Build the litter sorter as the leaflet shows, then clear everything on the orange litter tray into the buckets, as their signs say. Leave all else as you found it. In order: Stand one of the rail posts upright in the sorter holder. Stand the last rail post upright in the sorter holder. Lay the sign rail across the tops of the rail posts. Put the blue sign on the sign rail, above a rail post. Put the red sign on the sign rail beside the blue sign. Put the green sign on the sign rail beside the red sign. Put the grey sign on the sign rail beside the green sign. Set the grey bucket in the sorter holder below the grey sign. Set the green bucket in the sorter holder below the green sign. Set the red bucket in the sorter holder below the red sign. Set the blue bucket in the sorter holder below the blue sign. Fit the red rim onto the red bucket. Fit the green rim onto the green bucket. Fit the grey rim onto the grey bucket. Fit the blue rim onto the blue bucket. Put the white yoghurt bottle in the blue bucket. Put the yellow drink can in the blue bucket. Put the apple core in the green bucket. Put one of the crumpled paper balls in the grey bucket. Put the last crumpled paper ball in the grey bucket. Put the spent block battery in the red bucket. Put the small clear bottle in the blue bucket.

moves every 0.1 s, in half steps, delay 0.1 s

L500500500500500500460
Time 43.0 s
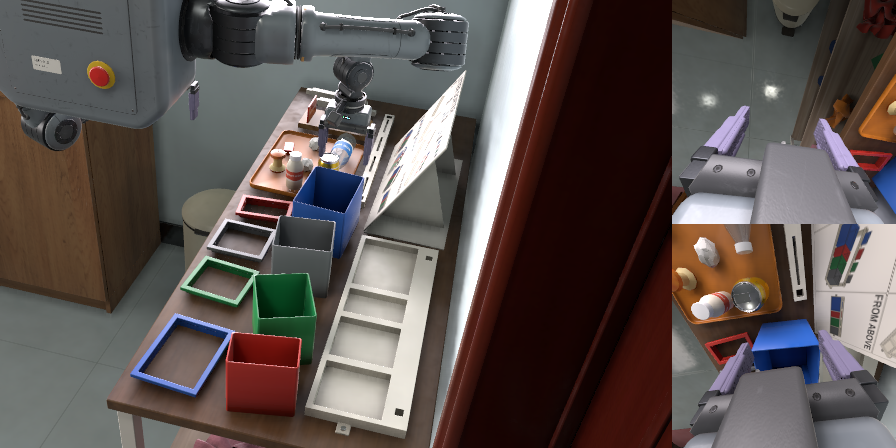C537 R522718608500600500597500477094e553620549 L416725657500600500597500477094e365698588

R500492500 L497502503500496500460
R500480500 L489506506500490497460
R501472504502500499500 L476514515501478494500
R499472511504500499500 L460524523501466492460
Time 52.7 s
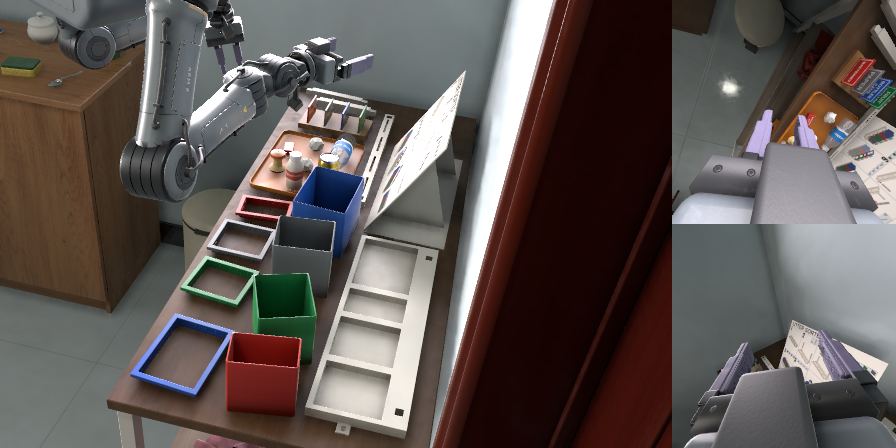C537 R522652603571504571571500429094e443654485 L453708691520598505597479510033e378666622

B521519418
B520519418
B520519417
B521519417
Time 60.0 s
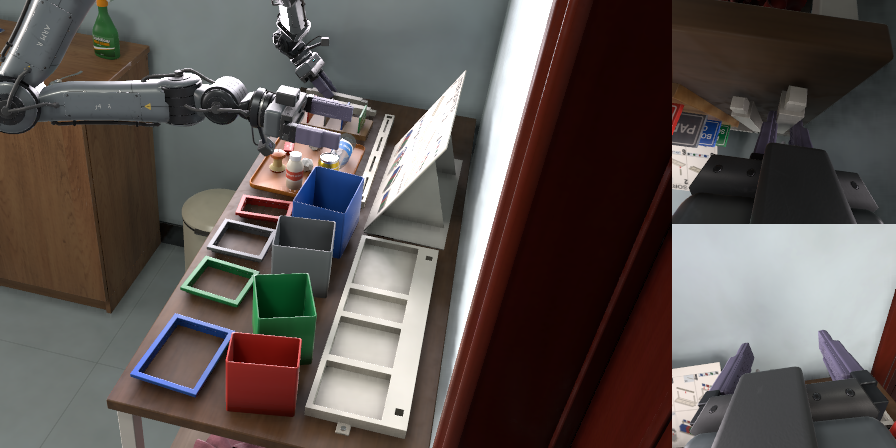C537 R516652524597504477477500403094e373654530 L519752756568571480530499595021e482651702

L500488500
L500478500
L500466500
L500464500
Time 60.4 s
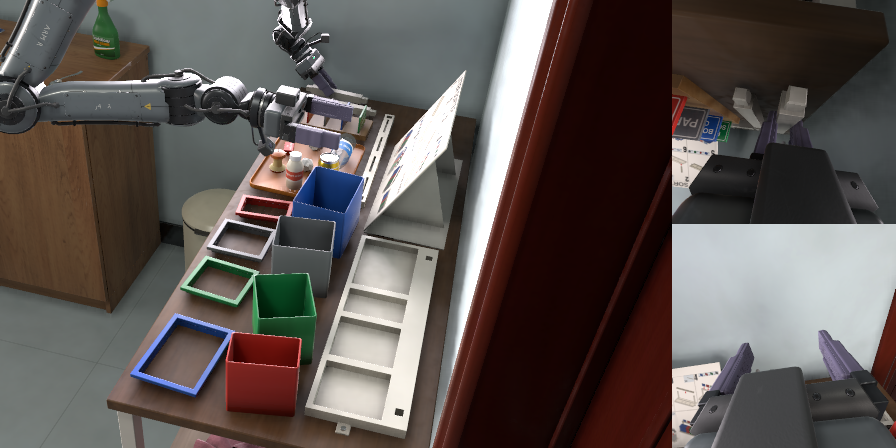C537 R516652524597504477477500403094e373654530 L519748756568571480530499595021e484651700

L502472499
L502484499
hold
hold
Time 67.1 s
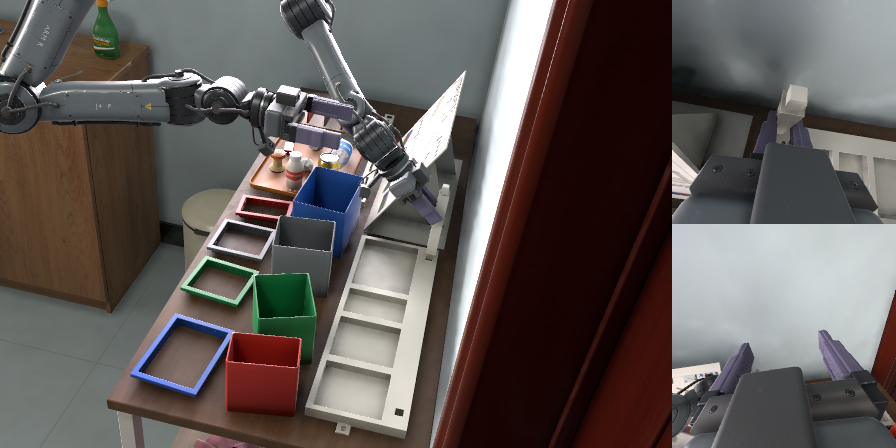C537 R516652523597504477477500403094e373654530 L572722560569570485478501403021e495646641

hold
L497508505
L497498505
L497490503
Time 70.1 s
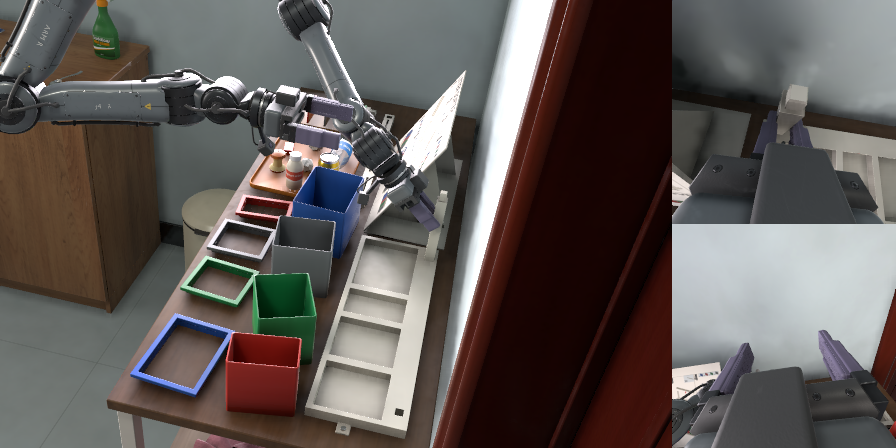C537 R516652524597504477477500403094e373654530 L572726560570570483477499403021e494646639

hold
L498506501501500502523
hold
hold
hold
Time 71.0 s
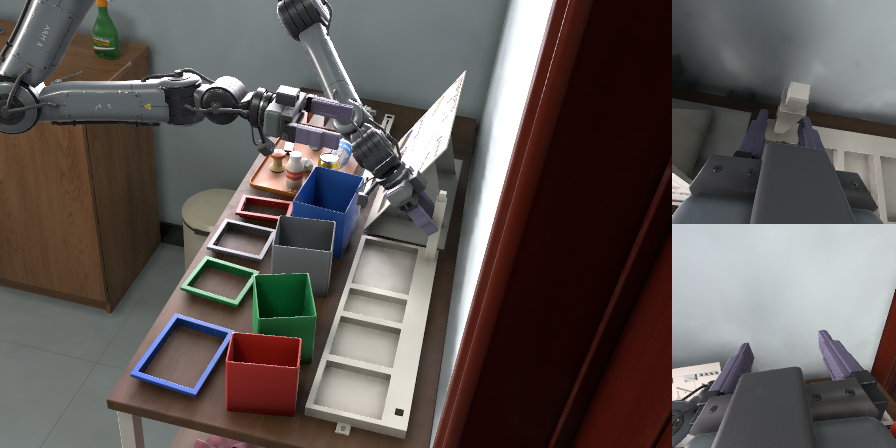C537 R516652523597504477477500403094e373654530 L572727560569570483477500403044e494646638

L500494500
L500480500
L500456500
L501426502
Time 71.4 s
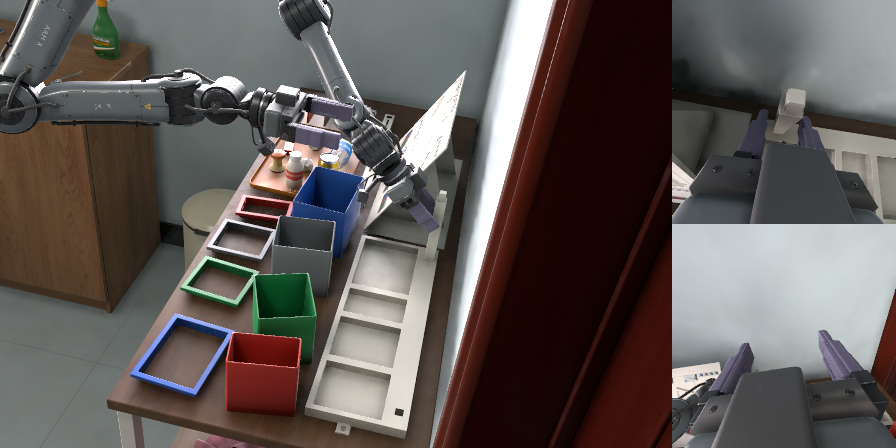C537 R516652523597504477477500403094e373654530 L572724560569570483477500403044e494646640

L501402504498498501500
L499384508500496503500e527492551
L494378518501490504500e525490542
L492380530502484506500
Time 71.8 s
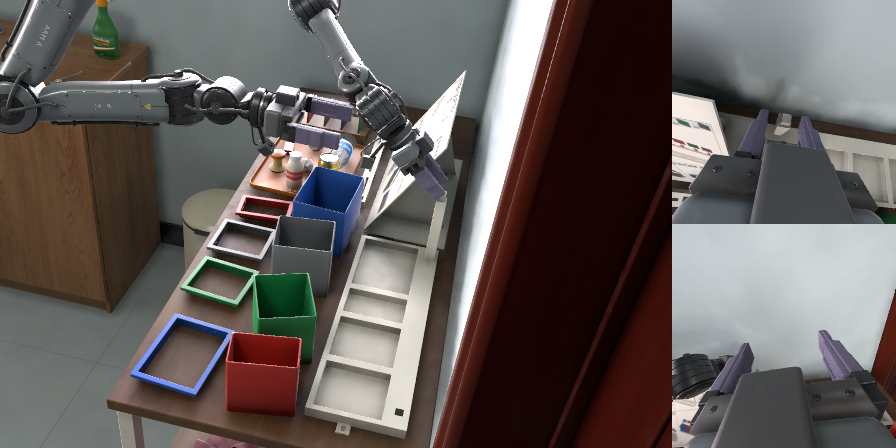C537 R516652524597504477477500403094e373654530 L571705561569571484478499402044e499646651

L484406547502476509500
L477440563502466514500
L471486581500458518500
L464530595499450521500
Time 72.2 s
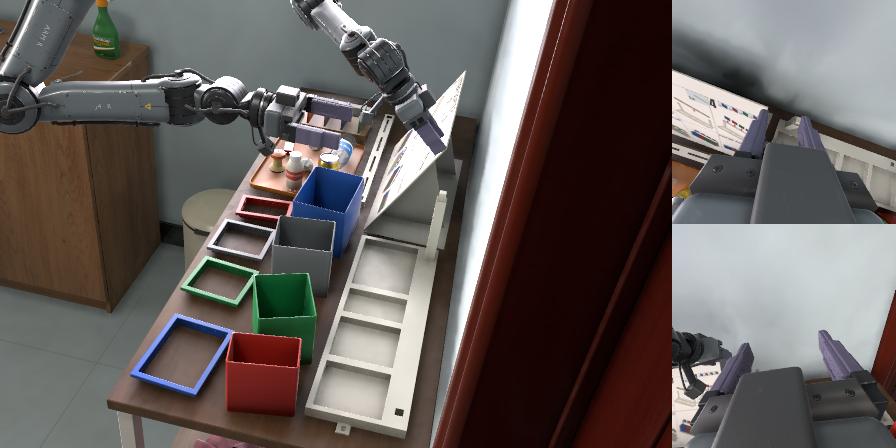C537 R516652523597504477477500403094e373654530 L567683573564577499500499400044e500647658

L463558609498444523500
L468566615495442522500
L475564617491442523497
L482558622491442523500
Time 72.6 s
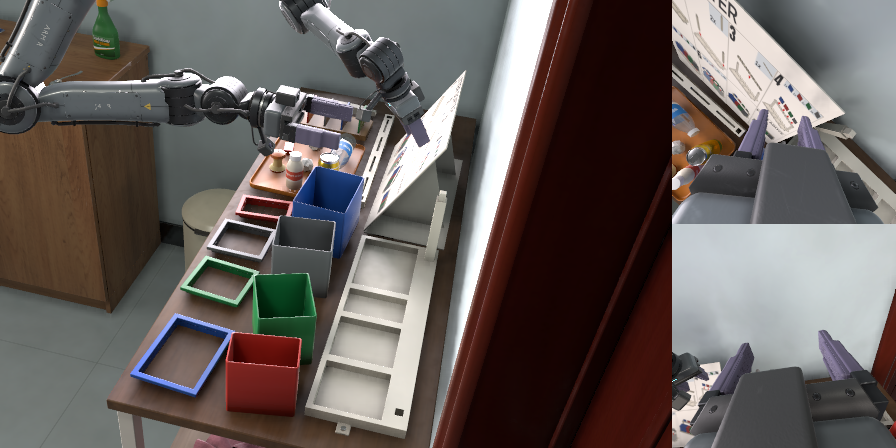C537 R516652524597504477477500403094e373654530 L560695597546587519540498408044e494652665

L490550623488444520500
L497542622484444518500
L503534622483444517500
L509528620483444514500
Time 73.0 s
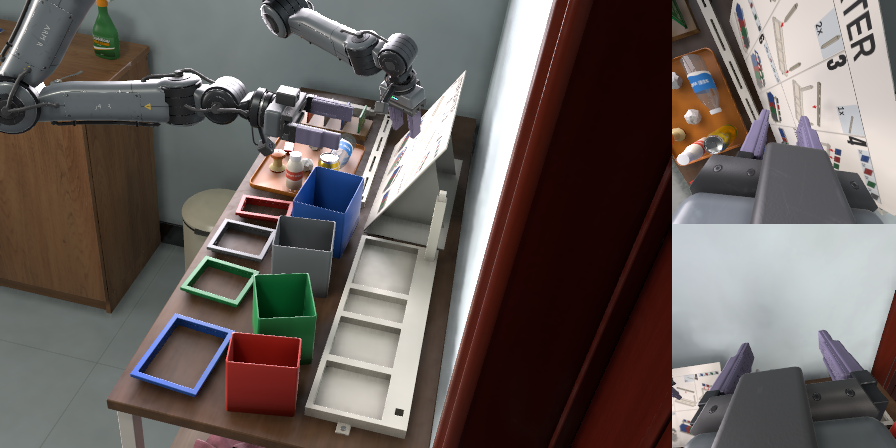C537 R516652524597504477477500403094e373654530 L558705624522595523575499434041e483659672

L512524620482446513500
L514522621481446511500
L514522621481446508500
L510522619478446505500
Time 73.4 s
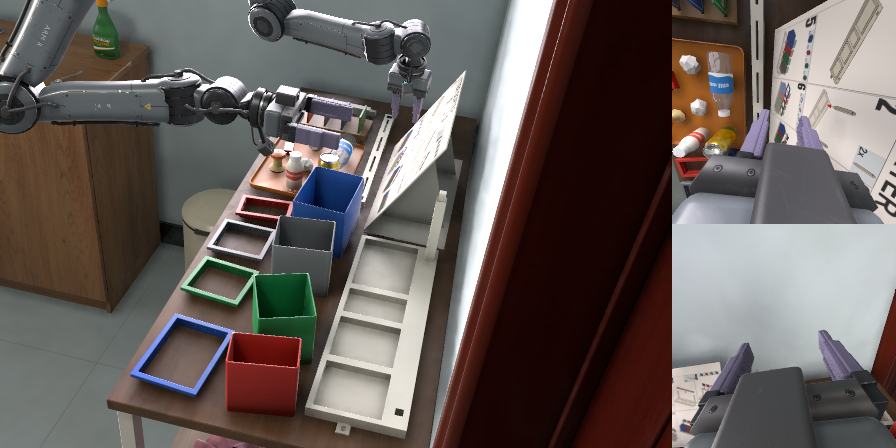C537 R516652524597504477477500403094e373654530 L561711651505599514596500471041e475662673

L502522618476444502500
L495524616476442499500
L490526613477442498500
L481526609478444495500
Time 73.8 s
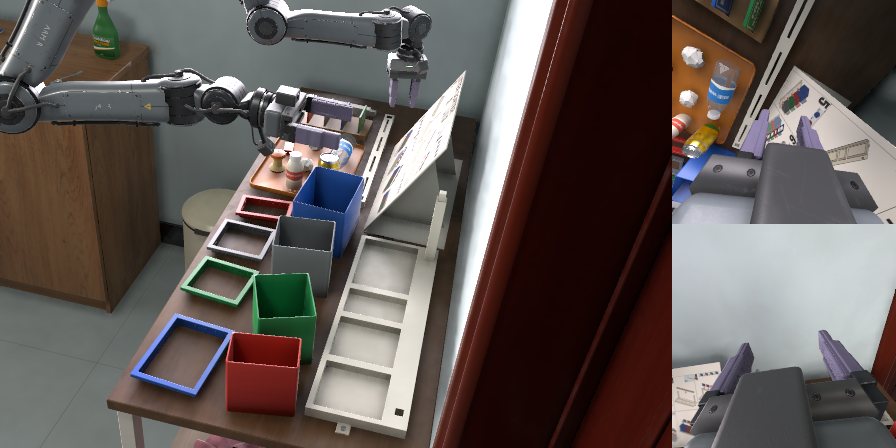C537 R516652524597504477477500403094e373654530 L561716678501600496599500515041e473663670

L473526608480444491500
L465528605481444490500
L458530603481444487500
L449530602482444484500
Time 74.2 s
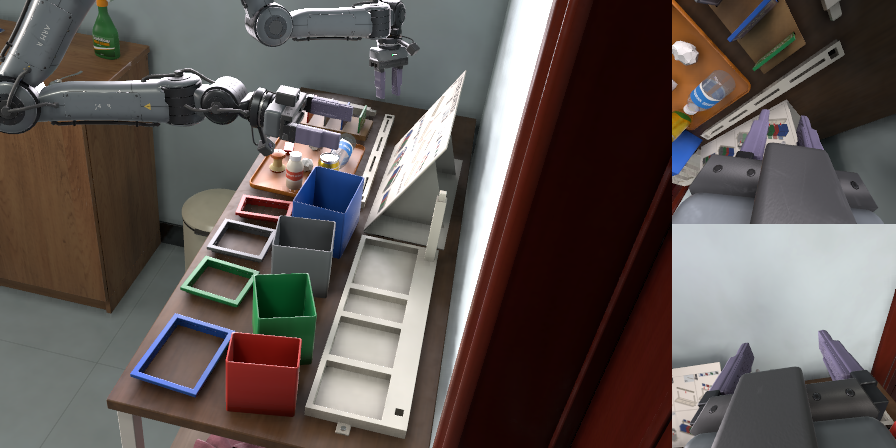C537 R516652524597504477477500403094e373654530 L553722701512597481584500555041e473663664

L444532601483444483500
L443534600486444483500
L446536594489446483500
L451538588492452481500
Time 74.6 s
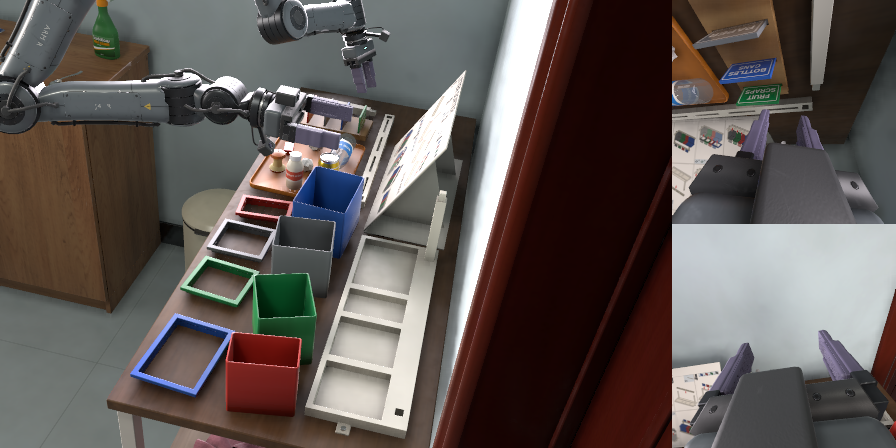C537 R516652524597504477477500403094e373654530 L540730724534592479553501585041e481659659

L461536569494462484500
L476530546498474491500
L488524526499486496500
L496516508500494497500
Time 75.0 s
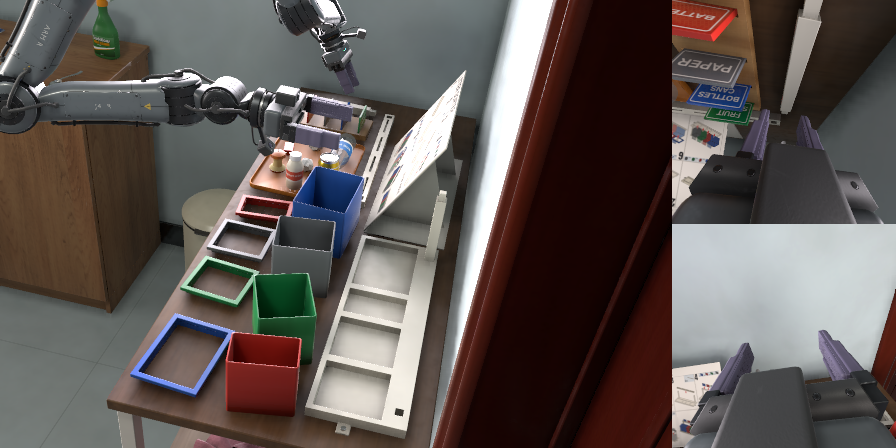C537 R516652524597504477477500403094e373654530 L532737737547587485529500596041e492654665

L500510503
L502506499
hold
hold
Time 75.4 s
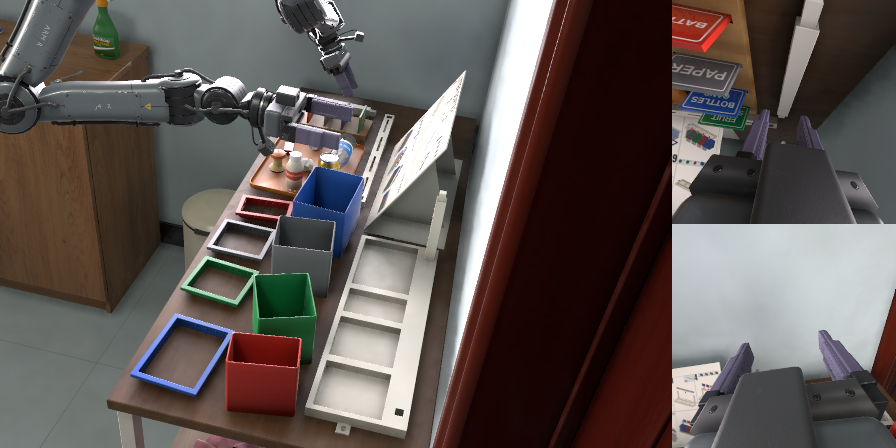C537 R516652524597504477477500403094e373654530 L532739738548586486528500596041e493653666

L502502499
hold
L500500500
L500504503e493504501
L498518501
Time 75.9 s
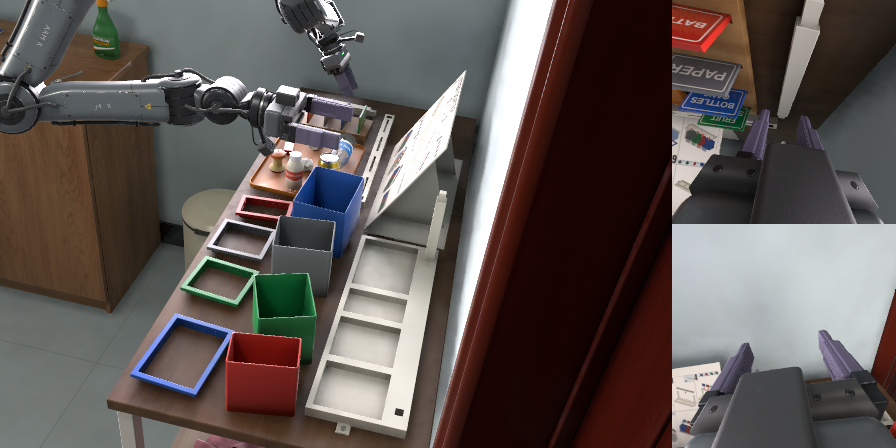C537 R516652524597504477477500403094e373654530 L532740738548586486528500596041e493653666

L497536500
L498552501
L497552503
L498540501501500502500
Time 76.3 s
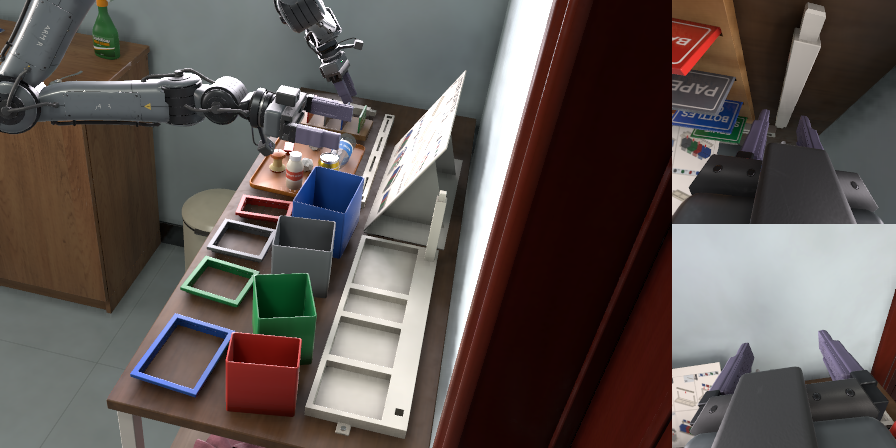C537 R516652523597504477477500403094e373654530 L532747738548586486528500596041e492653670

L500524500
hold
hold
L500500500500500500460
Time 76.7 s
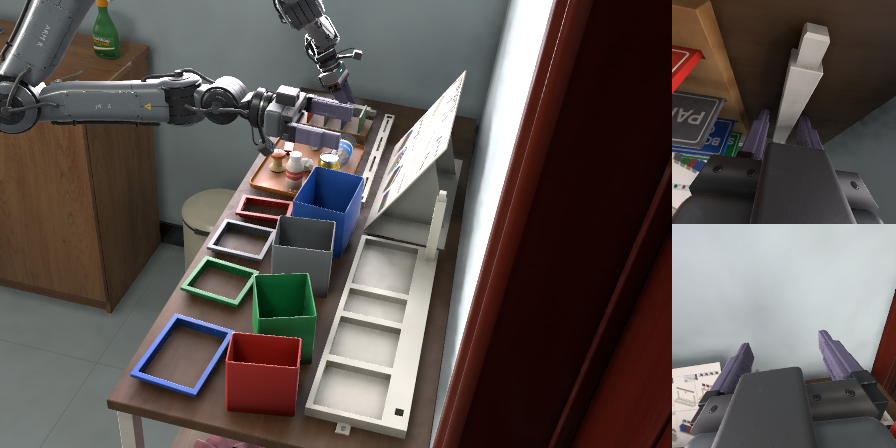C537 R516652523597504477477500403094e373654530 L532753738548587486528500596041e491654673

L500500500
hold
hold
hold
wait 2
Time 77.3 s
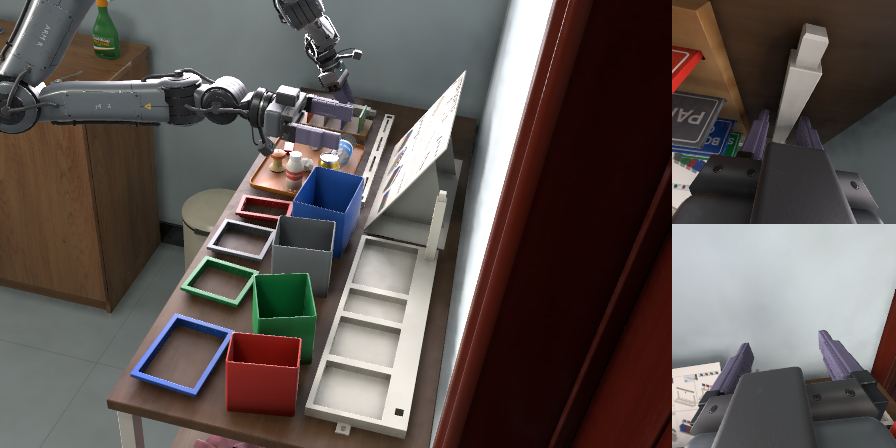C537 R516652524597504477477500403094e373654530 L532753738548587486528500596037e491654673

hold
hold
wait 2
L500492500
L500484500
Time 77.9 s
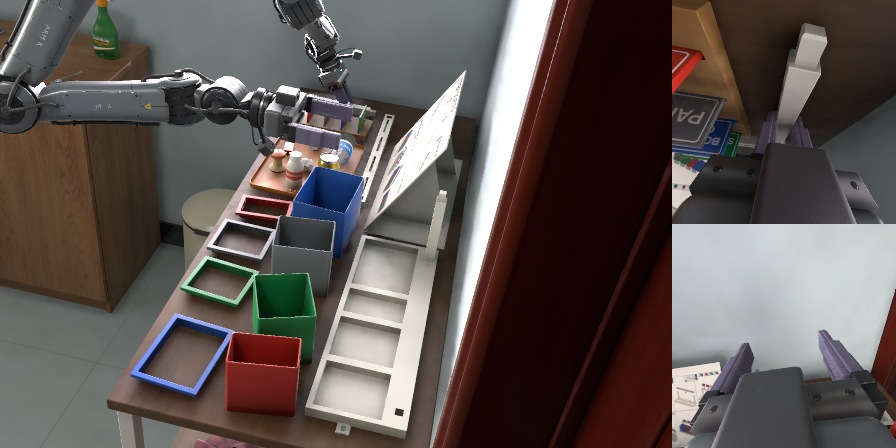C537 R516652524597504477477500403094e373654530 L532753738548587486528500596021e491654673

L502470499
L502462499
L502468499
L500480500
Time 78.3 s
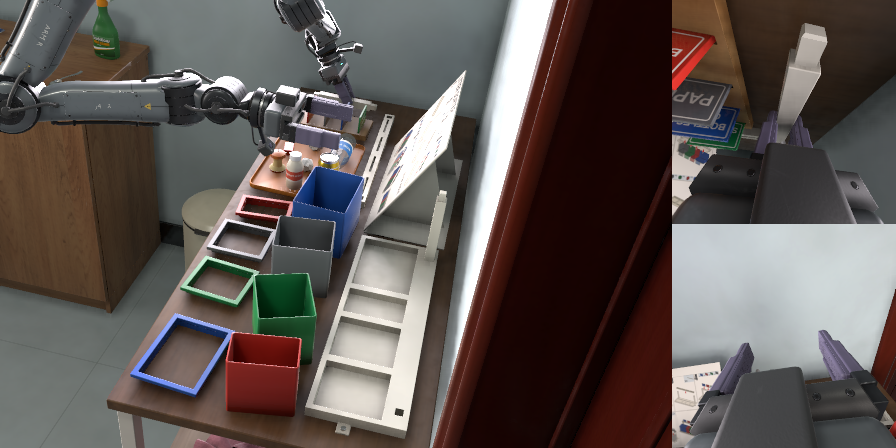C537 R516652524597504477477500403094e373654530 L532747738548587486528500596021e492653669

L500490500
hold
hold
hold
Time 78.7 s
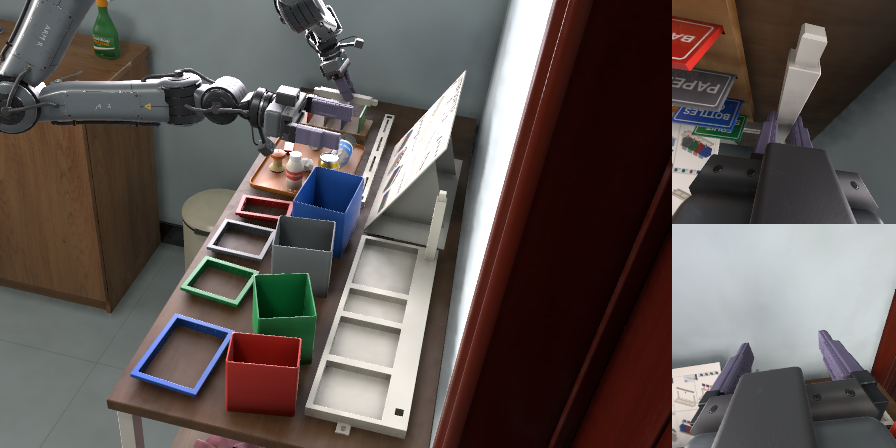C537 R516652524597504477477500403094e373654530 L532744738548587486528500596021e492653668

L499488498500502500500
L501472494501506502500
L509452477504518507500
L518438456505532512500
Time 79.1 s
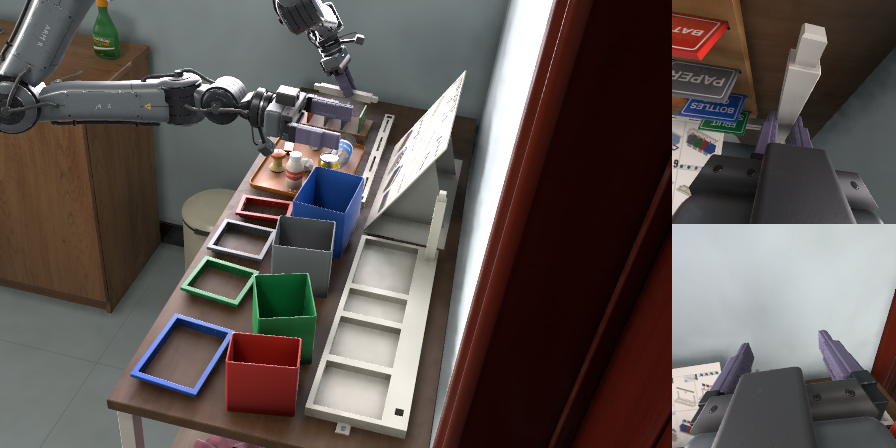C537 R516652524597504477477500403094e373654530 L532740737546588485532499595021e492654666

L525436440507546515500
L528444430510554518500
L530452426513558518500
L531458425513558515500
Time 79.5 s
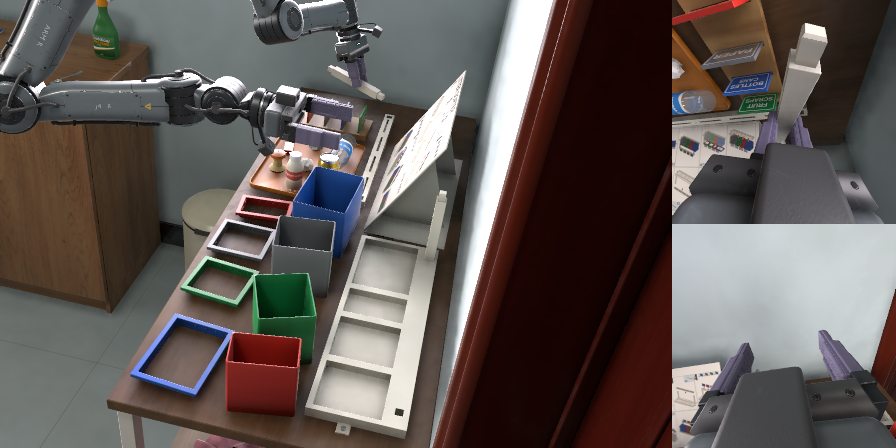C537 R516652524597504477477500403094e373654530 L538726724528594479563499578021e479660660

L531464428514558514500
L531466430516558513500
L529468432519558510500
L532468432519558507500
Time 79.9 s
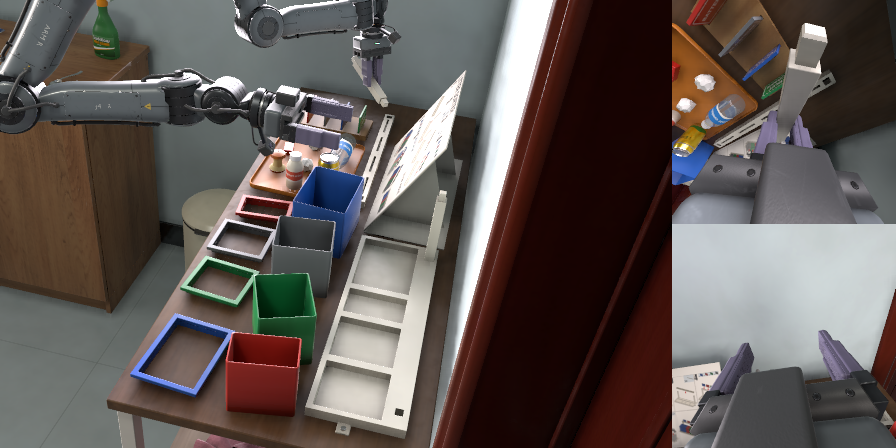C537 R516652524597504477477500403094e373654530 L545718708509598483590500543021e467665666

L533470433519558505500
L533470436521558503500
L534472438521558501500
L537472438522558498500
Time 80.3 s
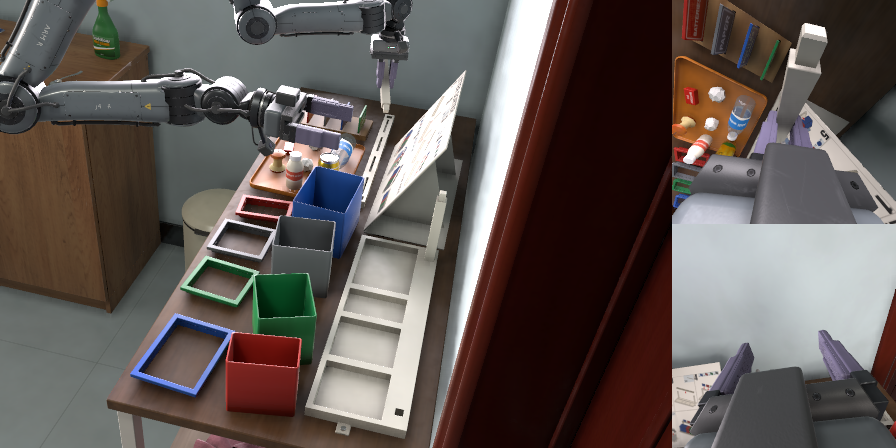C537 R516652524597504477477500403094e373654530 L552711693500600498600500500021e465665674

L538472437522558495500
L537474438520556493500
L537476438519556492500
L538478437518558490500
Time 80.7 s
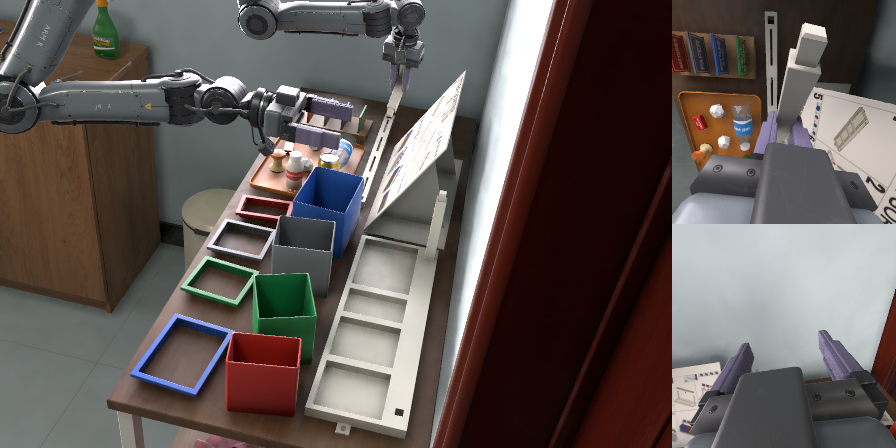C537 R516652524597504477477500403094e373654530 L560706679506599513590500457021e467664679

L538478437517558486500
L536478434516556484500
L531480430514556483500
L527480426510558481500
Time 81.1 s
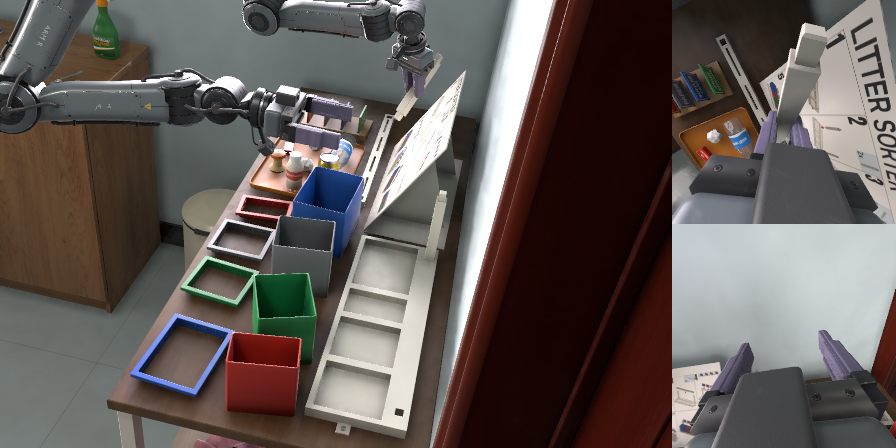C537 R516652524597504477477500403094e373654530 L568701664524595520563500423021e470663683

L519478419509558480500
L510476411509558480500
L502474405506556479500
L496472402502556477500
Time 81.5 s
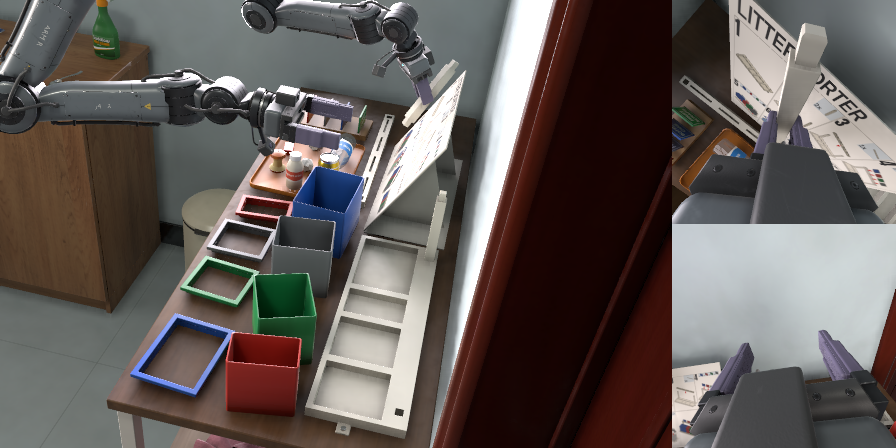C537 R516652524597504477477500403094e373654530 L571696646546588512524501403021e470662685

L491472396499558477500e487504503
L485470391498558478500e489504499
L478470386495558478500e488506492
L471468381493558480500e487508485
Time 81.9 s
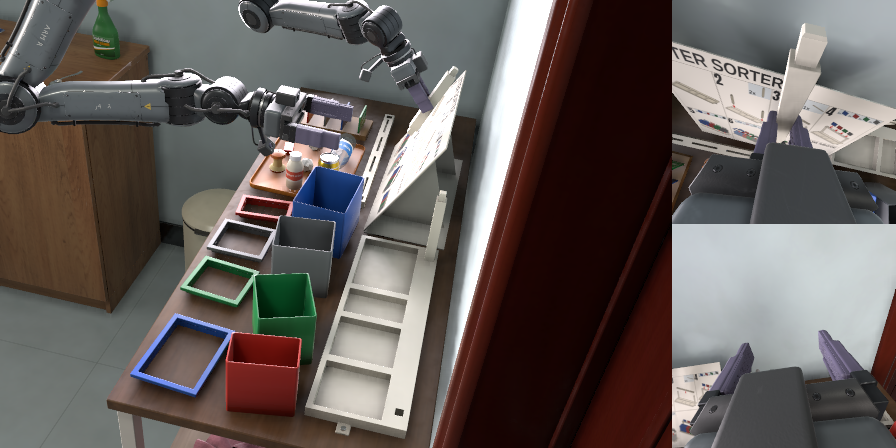C537 R516652524597504477477500403094e373654530 L569690622560579488480500402021e468662686

L463468377491556479500e488508476
L460470377487556482500e493508472
L458480374486558483500
L458492374483558483500
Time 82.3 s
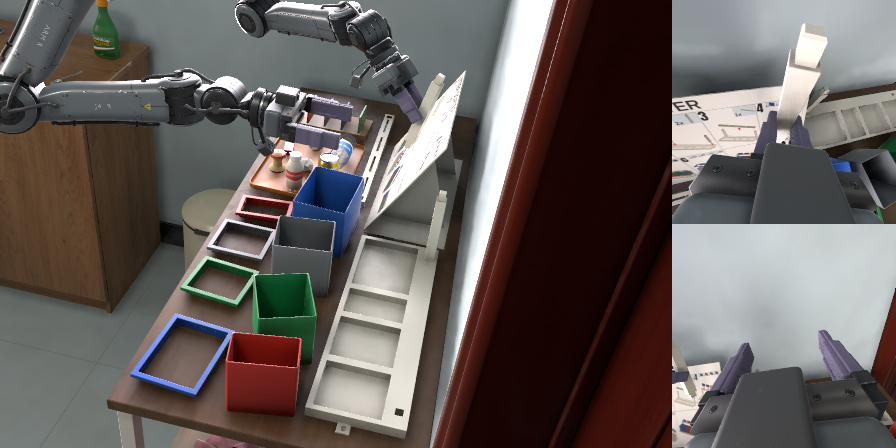C537 R516652524597504477477500403094e373654530 L560683595559568456440500420021e466664682

L456514378483556486500
L457536385483554488500
L463568406482546491500
L472592429488534495500
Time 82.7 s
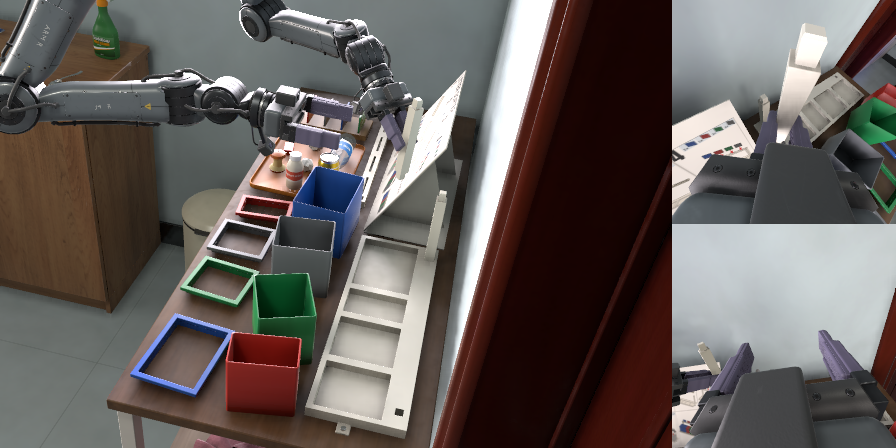C537 R516652524597504477477500403094e373654530 L551688569541555427413500451021e470664676

L483600457492520496500
L492590478496510498500
L498568494
L502542499500500500500
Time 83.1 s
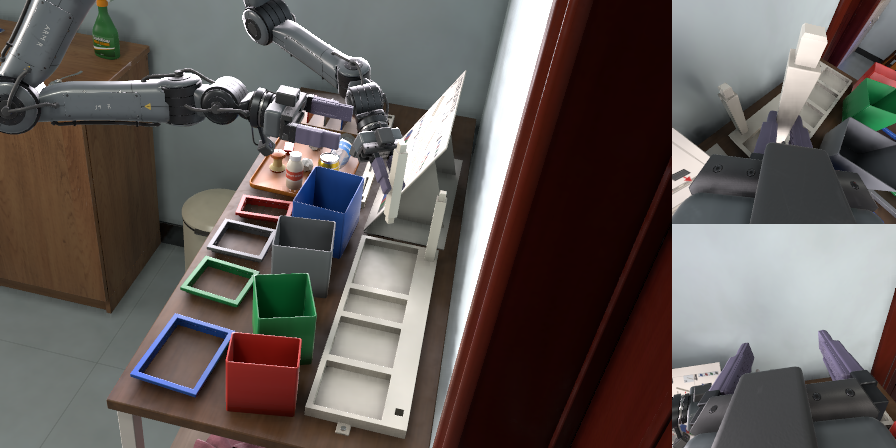C537 R516652523597504477477500403094e373654530 L547709560531551419407500464021e472663670

L501520502
L501506502
hold
hold
hold
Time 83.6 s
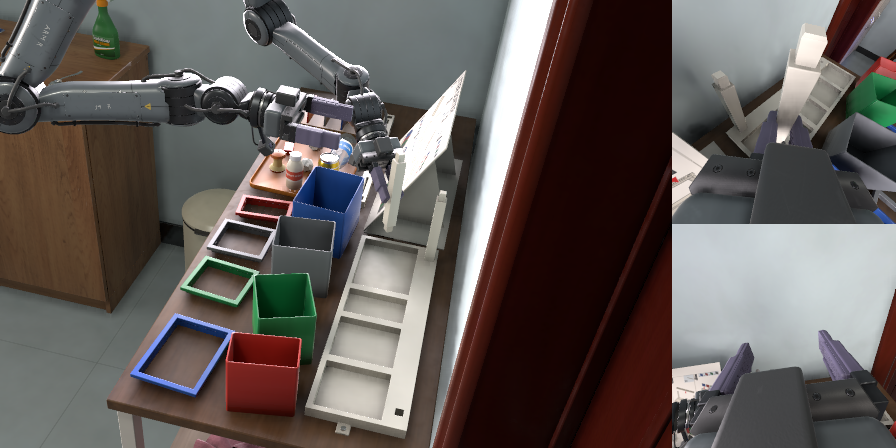C537 R516652524597504477477500403094e373654530 L547713560531550419407500464021e472663669

B505498493
B514495481
B524492467
B532489455
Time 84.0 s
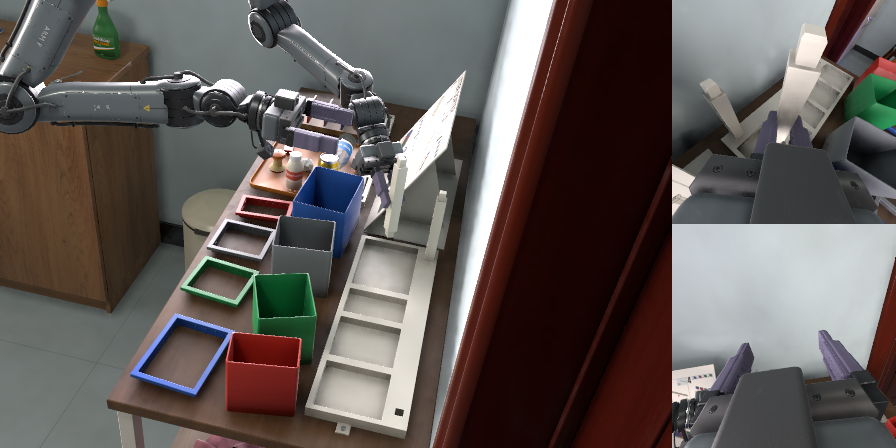C537 R515652518596504473473500404094e373654530 L548713553528551418405500467021e476663666

B540486445
B545483437
B549481431
B551480428
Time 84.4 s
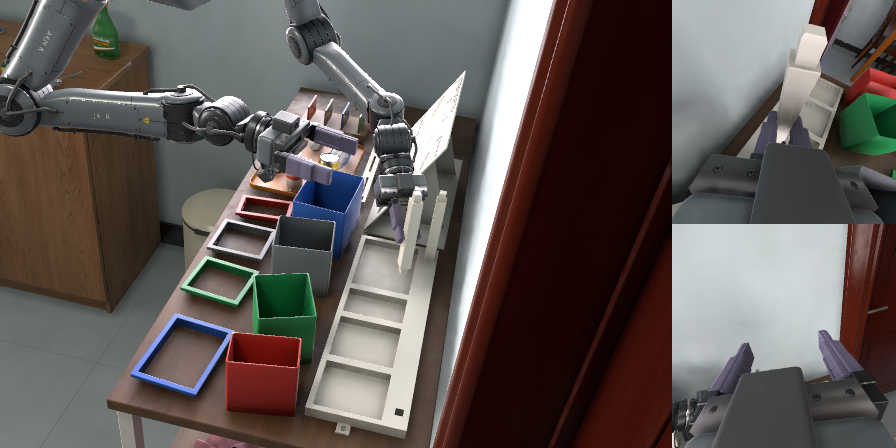C537 R514652495591504459459500409094e375654528 L552713525516550415402500482021e499663646

B552479427
B550480429
B547482434
B542484441
